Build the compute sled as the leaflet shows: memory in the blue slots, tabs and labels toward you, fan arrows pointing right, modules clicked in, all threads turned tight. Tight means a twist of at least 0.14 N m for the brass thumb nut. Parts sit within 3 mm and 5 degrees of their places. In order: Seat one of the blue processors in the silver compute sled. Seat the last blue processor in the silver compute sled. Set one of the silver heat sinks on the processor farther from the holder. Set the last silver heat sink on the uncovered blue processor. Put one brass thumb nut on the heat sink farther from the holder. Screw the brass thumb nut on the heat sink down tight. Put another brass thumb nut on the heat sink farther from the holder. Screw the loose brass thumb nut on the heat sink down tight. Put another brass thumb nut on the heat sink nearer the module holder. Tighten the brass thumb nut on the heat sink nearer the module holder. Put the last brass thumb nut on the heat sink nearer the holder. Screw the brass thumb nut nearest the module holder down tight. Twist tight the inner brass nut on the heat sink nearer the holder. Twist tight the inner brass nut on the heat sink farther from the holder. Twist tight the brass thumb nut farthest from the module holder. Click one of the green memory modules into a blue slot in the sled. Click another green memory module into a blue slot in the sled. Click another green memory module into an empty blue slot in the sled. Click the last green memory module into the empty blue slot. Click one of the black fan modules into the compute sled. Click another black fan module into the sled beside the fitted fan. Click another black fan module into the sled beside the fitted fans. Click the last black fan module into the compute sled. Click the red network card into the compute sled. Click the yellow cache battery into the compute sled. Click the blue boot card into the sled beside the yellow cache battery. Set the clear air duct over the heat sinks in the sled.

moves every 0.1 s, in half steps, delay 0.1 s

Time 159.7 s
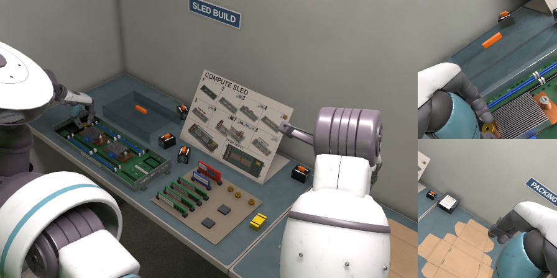C537 R565651402499600499567501574119t521486652i530630654m506630655e527677306 L381768627500600500433500426004t518459653i527424655m509445587e279668546

Lt497485498i503514497
Lt498485498i501514497
Li500513497
Lt495497499i503501499
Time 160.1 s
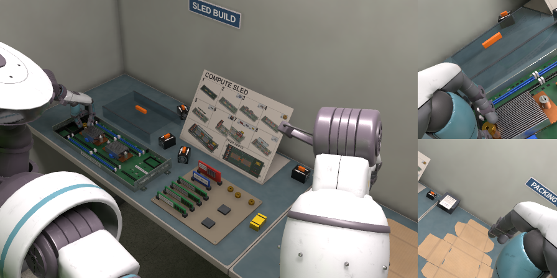C537 R565651402500600499567501574119t521486652i530630654m506630655e527677306 L381768627500600500433500426000t512455654i534429655m509445587e278668545

Lt493500499i505498499
Lt494501499i504496500
Lt500505500i499494501
Lt508508500i492492500
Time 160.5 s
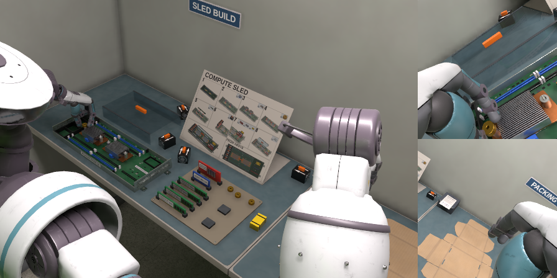C537 R565651402500600499567501574119t521486652i530630654m506630655e527677306 L380768627500600500433500426000t504455653i539428654m509445587e279668545

Lt514509500i488492500
Lt514506500i488494500
Lt509500499i493501499
Lt504492499i497508499
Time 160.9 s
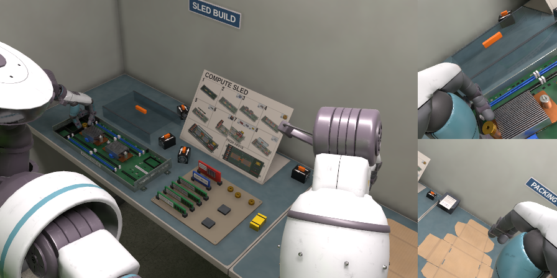C537 R565651402500600499567501574119t521486652i530630654m506630655e527677306 L380768627500600500433500426010t518463653i527420654m509445587e279668545

Lt502487498i500513498
L500500500t499488498i501513498
Li502513497
Lt498488497i503513496
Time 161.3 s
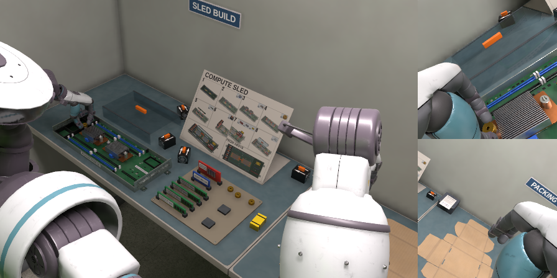C537 R565651402500600499567501574119t521486652i530630654m506630655e527677306 L381768627500600500433500426005t521459653i524422655m509445587e279668546

Lt497488497i504513496
Lt496487497i505513496
Lt496486497i505514496
Lt497485497i504514496
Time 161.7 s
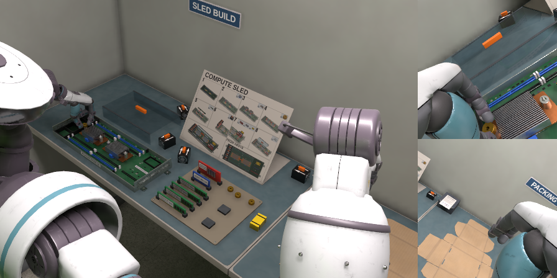C537 R565651402500600499567501574119t521486652i530630654m506630655e527677306 L381768627500600500433500426004t518459653i528424655m509445587e279668546

Lt497485497i502514496
Lt498485498i501513497
Lt493496499i503502500
Lt491498499i504499500
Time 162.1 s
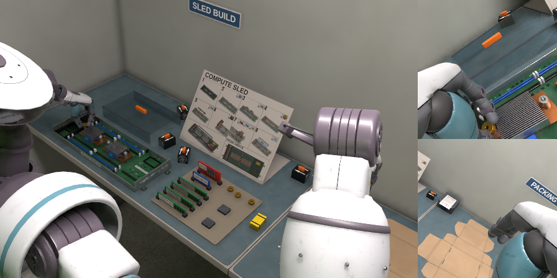C537 R565651402500600499567501574119t521486652i530630654m506630655e527677306 L380768627500600500433500426000t513456654i535430654m509445587e278668545

Lt491499498i504497500
Lt497502499i501496500
Lt505507500i496493500
Lt512509500i490491500
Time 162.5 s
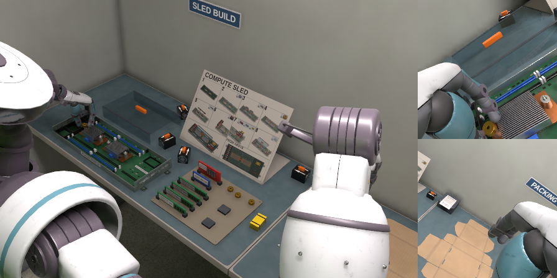C537 R565651402500600499567501574119t521486652i530630654m506630655e527677306 L380768627500600500433500426000t504455653i539428654m509445587e279668545

Lt515508500i487493500
Lt511502500i490498500
Lt506495499i495506499
Lt503488498i499512498
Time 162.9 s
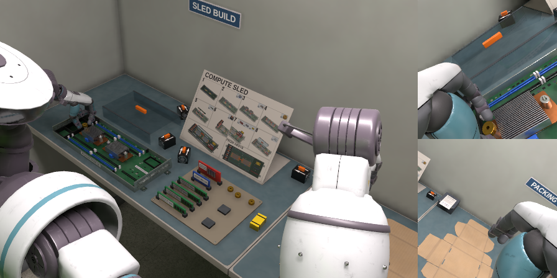C537 R565651402500600499567501574119t521486652i530630654m506630655e527677306 L380768627500600500433500426011t520463653i526419654m509445587e279668546

Lt502487498i501513498
Lt499489497i502512497
Lt498489497i503512497
Lt497488497i504512496
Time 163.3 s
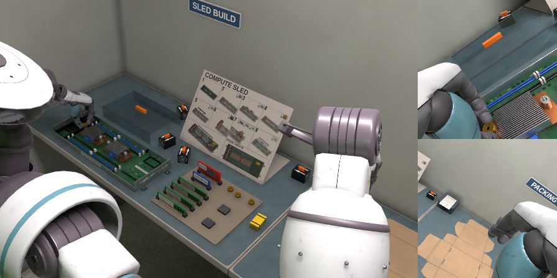C537 R565651402500600499567501574119t521486652i530630654m506630655e527677306 L380768627500600500433500426004t521459653i524423655m509445587e279668546

Lt497488497i505513496
Lt496487497i505513496
Lt496486497i504514496
Lt496485498i502514497
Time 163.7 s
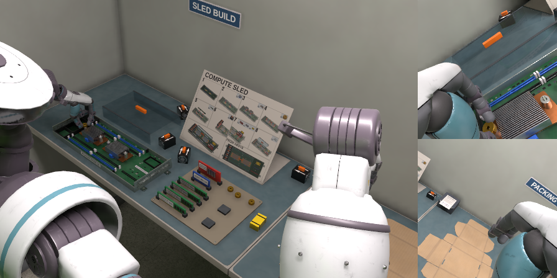C537 R565651402500600499567501574119t521486652i530630654m506630655e527677306 L380768627500600500433500426002t517457653i531425655m509445587e279668545

Lt498485498i501514497
Li500514496
Lt494497499i504502499
Lt492499499i505498500
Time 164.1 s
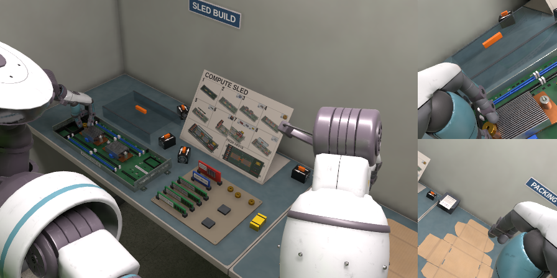C537 R565651402500600499567501574119t521486652i530630654m506630655e527677306 L380768627500600500433500426000t511455654i536429655m509445587e279668545

Lt494501499i503496500
L501500503t501505499i498494500
Lt509508500i491492500
Lt514509500i487492500
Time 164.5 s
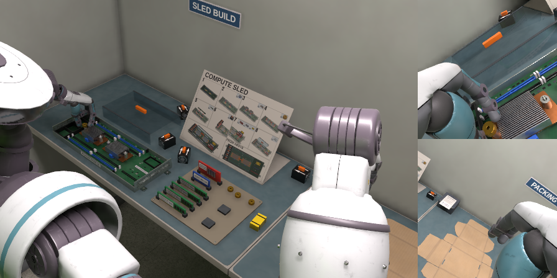C537 R565651402500600499567501574119t521486652i530630654m506630655e527677306 L380768627500600500433500426001t507457653i537426654m509445587e279668546

Lt513505500i489496500
Lt508498499i493502499
Lt504491498i498509498
Lt502487498i500513498
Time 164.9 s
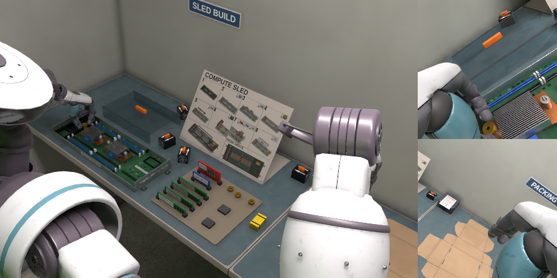C537 R565651402500600499567501574119t521486652i530630654m506630655e527677306 L380768627500600500433500426009t520462653i525420654m509445587e279668545

Lt499488498i501513498
Li502512497
Lt498488497i504512497
Lt498487497i505513496
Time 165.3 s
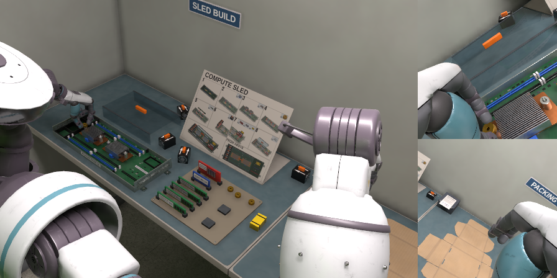C537 R565651402500600499567501574119t521486652i530630654m506630655e527677306 L381768627500600500433500426005t520459653i524423655m509445587e279668545

Lt497486497i505513496
Lt496486497i504514496
Lt495485497i503514496
Lt495484497i502514496
